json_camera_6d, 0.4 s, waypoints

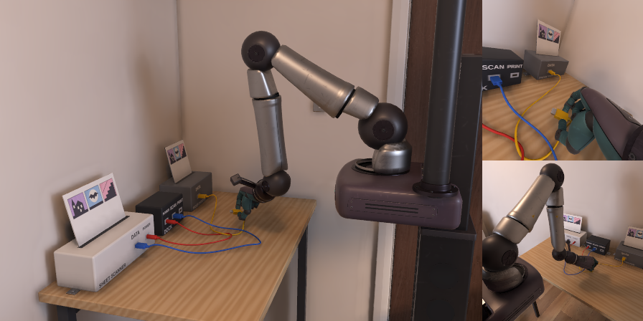R -9 170 1454, -36 83 43, -14 -50 85, 3, tips 17 34 105, 18 60 107, 6 45 63, -10 43 56, -22 42 51. Base. Camera 551, -1 -97 -24
{"arm": {"position": [-0.009, 0.170, 1.454], "rotation": [-0.922, -0.245, -0.301, -0.144, -0.503, 0.852], "gripper": 0.003, "thumb": [0.017, 0.034, 0.105], "index": [0.018, 0.060, 0.107], "middle": [0.006, 0.045, 0.063], "ring": [-0.010, 0.043, 0.056], "little": [-0.022, 0.042, 0.051]}, "base": [0.000, 0.000, 0.000]}

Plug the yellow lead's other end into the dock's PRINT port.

{"arm": {"position": [-0.078, 0.165, 1.469], "rotation": [-0.944, -0.317, 0.094, 0.198, -0.316, 0.928], "gripper": 0.000, "thumb": [0.021, 0.055, 0.094], "index": [0.023, 0.041, 0.095], "middle": [0.006, 0.045, 0.063], "ring": [-0.010, 0.043, 0.056], "little": [-0.021, 0.041, 0.051]}, "base": [0.000, 0.000, 0.000]}
